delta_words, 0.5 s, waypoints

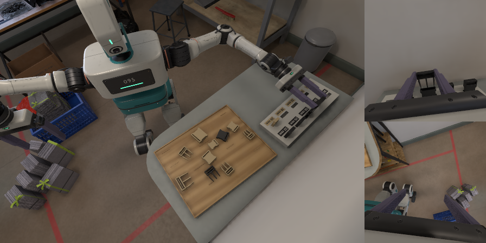R -589 602 289, 0 100 0, -97 0 -23, 128. L 491 707 468, 63 17 -75, -77 1 -64, 57. Base. Camera 833, -9 87 49, 99 11 0

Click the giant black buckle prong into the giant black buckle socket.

L left 1 down 9 away 1 close 10 B500500500
